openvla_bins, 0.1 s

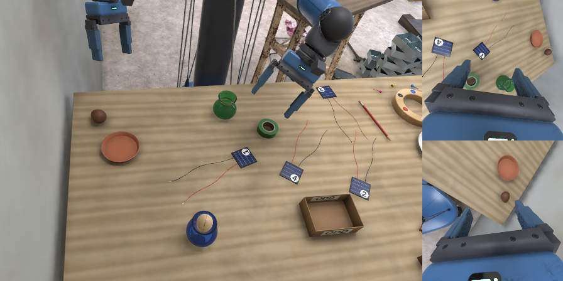R -259 -233 818, -1 89 45, -49 39 -78, 94. L 156 -101 790, -56 72 40, -81 -58 -10, 94. Base. Camera 719, 13 -59 -80

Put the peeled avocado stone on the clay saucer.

128 128 128 128 128 128 255 128 128 128 128 128 128 255 128 128 128
